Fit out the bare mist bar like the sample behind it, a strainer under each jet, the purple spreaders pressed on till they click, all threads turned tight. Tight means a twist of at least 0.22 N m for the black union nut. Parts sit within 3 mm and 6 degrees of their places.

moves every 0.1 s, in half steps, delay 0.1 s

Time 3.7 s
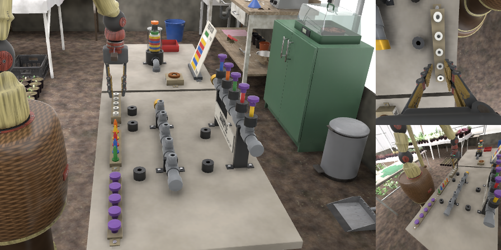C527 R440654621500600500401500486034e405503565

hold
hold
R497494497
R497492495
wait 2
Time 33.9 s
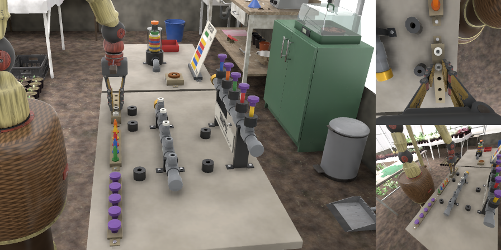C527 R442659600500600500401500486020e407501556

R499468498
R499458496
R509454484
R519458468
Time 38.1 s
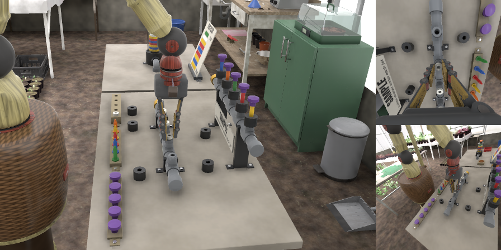C527 R496644521500600500401500486020e425497516

R496498499
hold
hold
R499498498500500500514
hold
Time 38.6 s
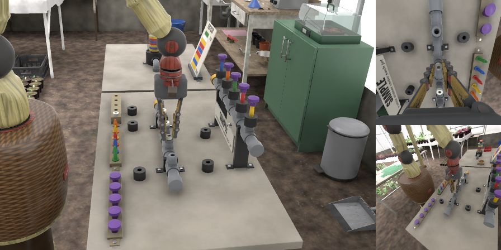C527 R496644521500600500401500486020e425497516

hold
hold
hold
hold
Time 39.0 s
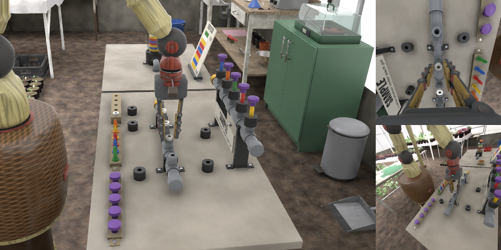C527 R496645521500600500401500486034e425497516

hold
hold
R499484498
R498472499
R493462504
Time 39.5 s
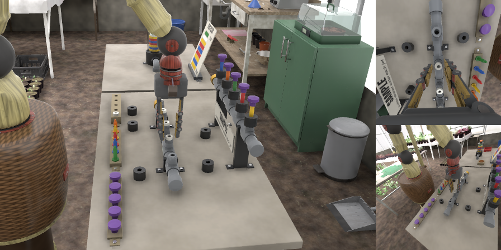C527 R496643521500600500401500486034e424497516

R484462514
R470468535
R453482560
R443498574
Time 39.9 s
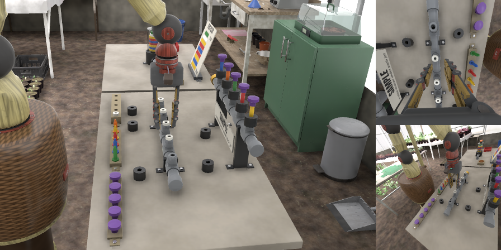C527 R491636526501600500401501486034e418493518

R437512578
R435520580
R436522578
R437520578
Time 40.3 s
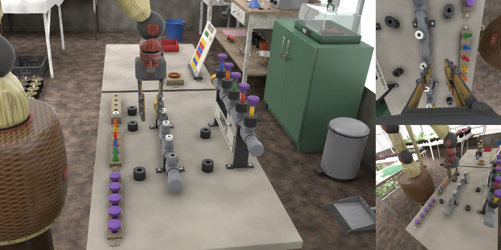C527 R478639544501600500401501486034e411491524

R437520578501500502500
R436520578
R435522580502500501500
R437522580
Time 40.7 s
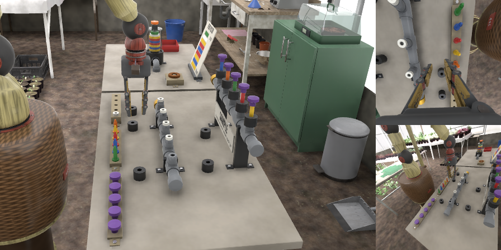C527 R465644561500600499401500486034e408492531

R437520578
R441520571
R447518565
R456516556
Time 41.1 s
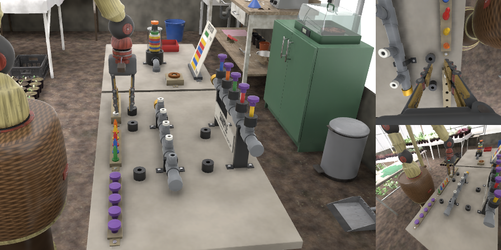C527 R452649578501600499401501486034e405493539

R463514546
R470514533
R479510525
R488506515
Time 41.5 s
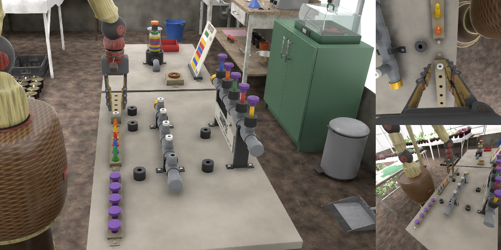C527 R445653587500600500401500486034e404495546

R493504504
hold
R499498498500500500500
R498496499
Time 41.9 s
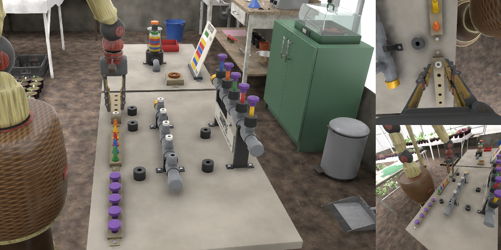C527 R444654589500600500401500486034e404496547

hold
hold
hold
R499506498
R499514498
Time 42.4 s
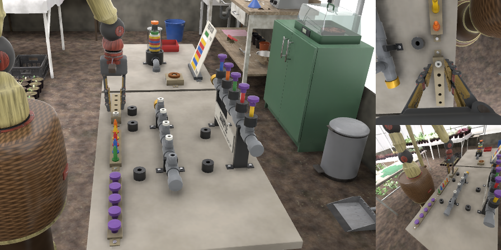C527 R444654589500600500401500486034e404496547

R499518498
R501516498500500500483
R499512498
R497506497
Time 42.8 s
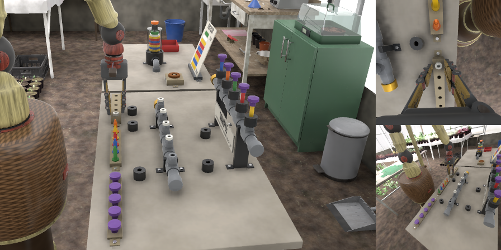C527 R444658589500600500401500486034e407499550

hold
hold
hold
hold
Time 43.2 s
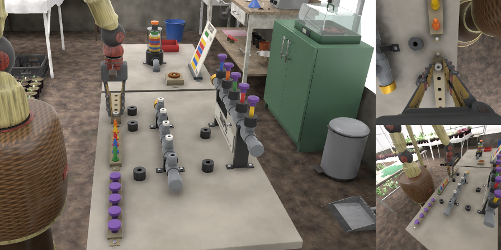C527 R444659589500600500401500486024e407499550

hold
hold
R498496499500500500496
hold
R499498498
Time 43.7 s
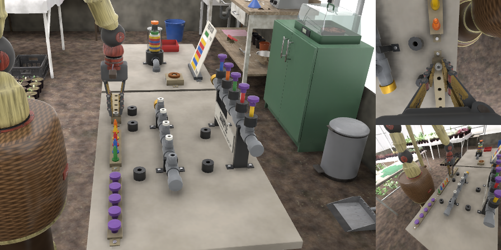C527 R444659589500600500401500486020e407499550

R499498498
hold
R499496498
R499488498
R499478498
R499468498
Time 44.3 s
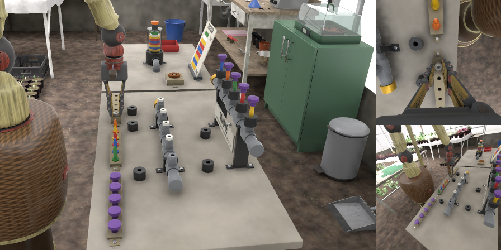C527 R444658589500600500401500486020e407499550

R499458498
R503450490
R510448478
R528450451
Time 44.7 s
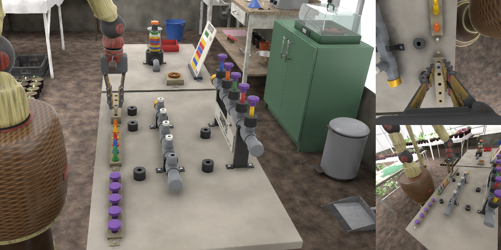C527 R444650588500600500401500486020e403495545

R545456425500500500500
R552468408
R555478405
R555484403
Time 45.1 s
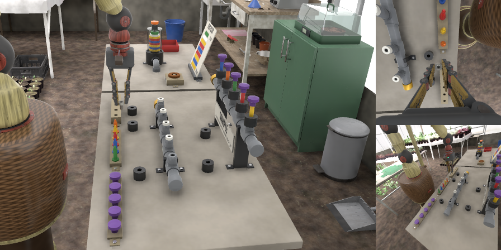C527 R453642574499600501401500486020e401490535

R557486404
R557486404
R555486403
R556486401
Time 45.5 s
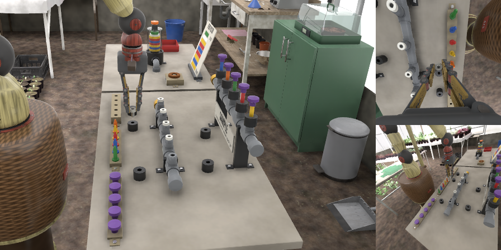C527 R466639554499600501401499486020e404489527

R558486402
R558486402
R557486404
R558486402
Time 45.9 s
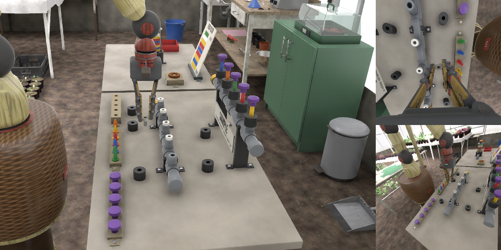C527 R478636533499600501401499486020e408490520

R557486404
R554488409
R549492418
R542496428501500498500
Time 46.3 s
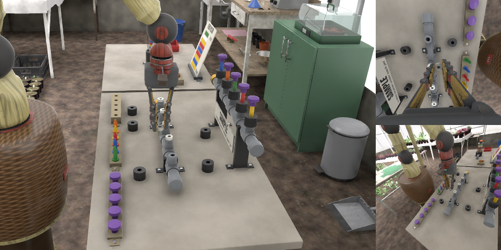C527 R490634513499600500401499486020e415491513

R533502440
R522510456
R516516473
R508512488
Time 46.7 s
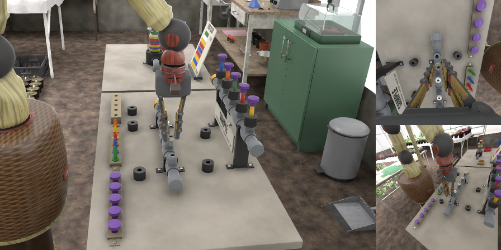C527 R498635500500600501401500486020e421494508

R501506496
hold
hold
R498498499
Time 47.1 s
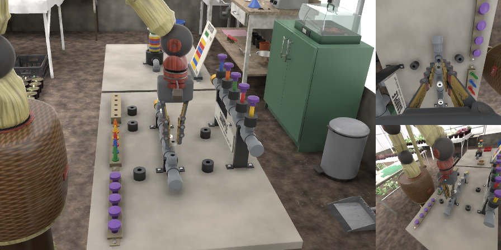C527 R499637499500600500401500486020e423495507

hold
hold
hold
hold
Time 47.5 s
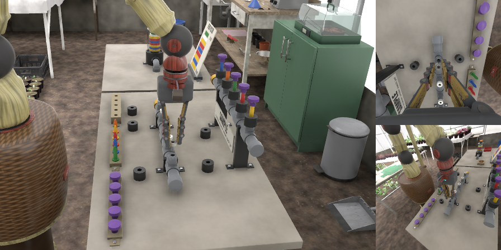C527 R499637499500600500401500486020e423496507

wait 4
R499500496
R498502491
R498504491
R498506493
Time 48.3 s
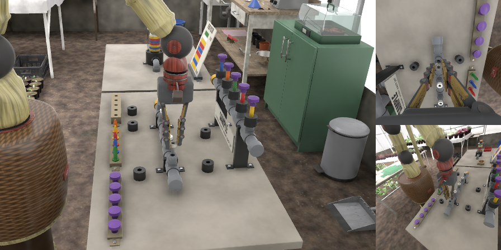C527 R500638498500600501401500486020e424496507

R499508498498500499500
R498510499
R498512499
R498514499
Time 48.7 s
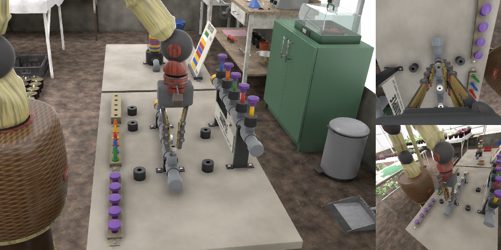C527 R500640497500600500401500486020e425497507

R498514499
R498512499
R498508499
R496504499
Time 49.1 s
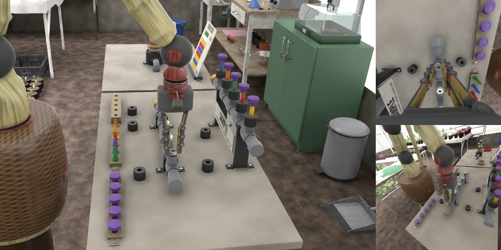C527 R500644497500600500401500486020e427498506

R496502499
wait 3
R498496499500500500514
hold
hold
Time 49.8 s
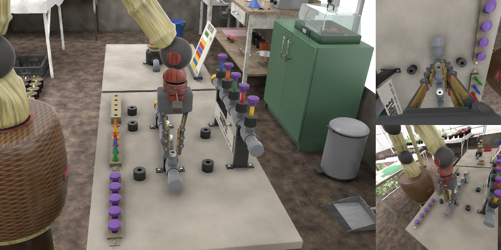C527 R499645497500600500401500486020e427499506

hold
hold
hold
hold
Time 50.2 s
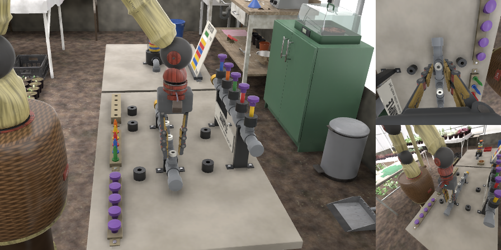C527 R500645497500600500401500486034e427499506

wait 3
R498486499500500500492
R496474501
R484470506
R465474513
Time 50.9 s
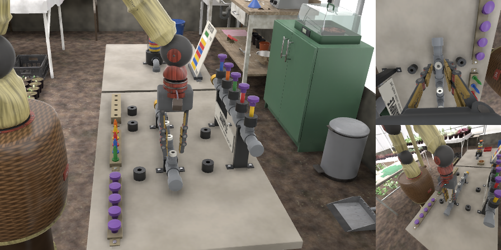C527 R499642497500600500401500486034e426498506

R439486525
R416500535
R402510542
R397514543
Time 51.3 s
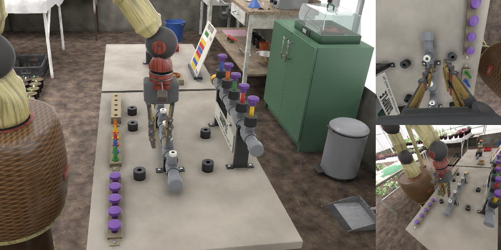C527 R488640502500600500401500486026e416493509

R402516540
R412518536
R428516530
R438512523
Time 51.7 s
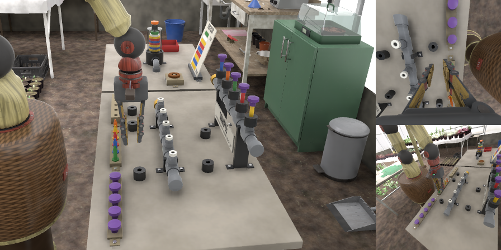C527 R467644511501600499401501486026e405490513

R452510518
R463510513
R478508506
R491502502
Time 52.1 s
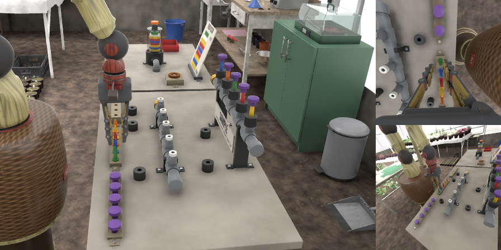C527 R456647516500600499401500486026e400489514

hold
hold
hold
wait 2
R499510498
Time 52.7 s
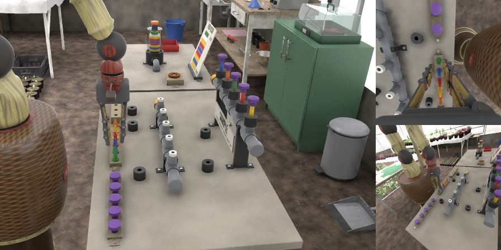C527 R455647516500600500401500486026e400489514

R498524499
R496538499
R498542499
R499536498
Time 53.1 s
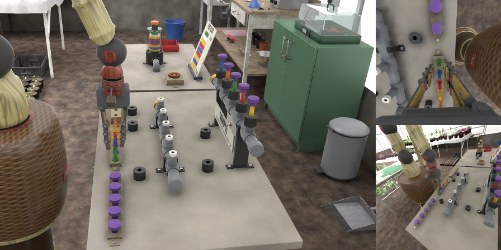C527 R455653516500600500401500486026e405492514

R497528497500500500481
R497516497
R496508499
R498502499
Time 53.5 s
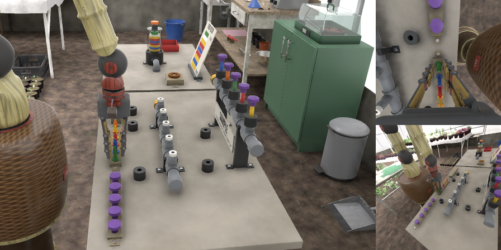C527 R455660516499600500401499486026e412495515

hold
hold
hold
hold
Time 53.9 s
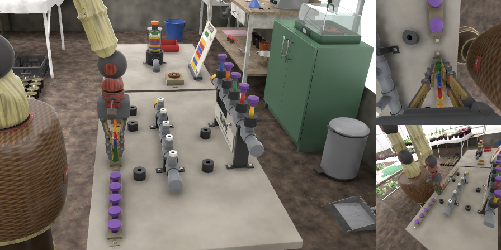C527 R455660516500600500401500486011e412496515

hold
hold
R499496498500500500497
R499496498500500500497
hold
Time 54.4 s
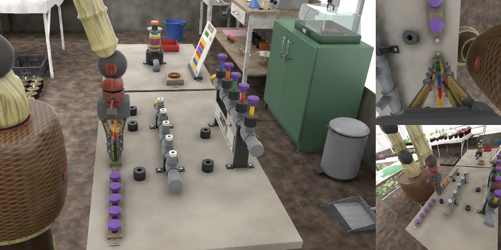C527 R455660516500600500401500486009e412496515

R498498499
R498496499
R498492499
R499484498
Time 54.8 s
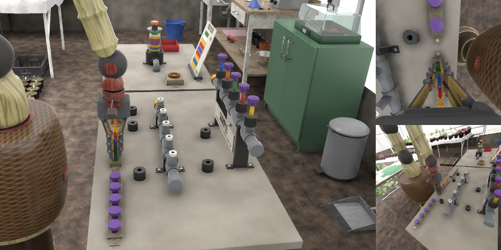C527 R455660516500600500401500486009e412496515

R499480498
R498470499
R500460500
R512446509
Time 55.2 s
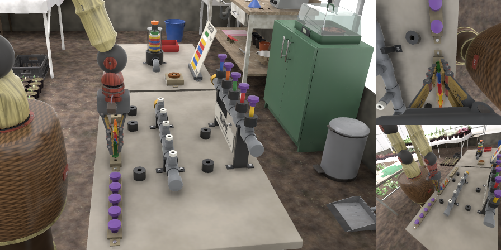C527 R455655516500600500401500486009e408493515

R527432522
R548430538
R565442551
R576458558
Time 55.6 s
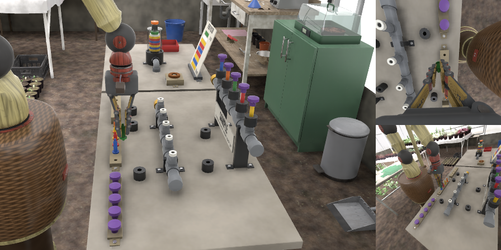C527 R463642522500600499401500486009e401488516

R583466562
R578472563
R569476558
R561480550
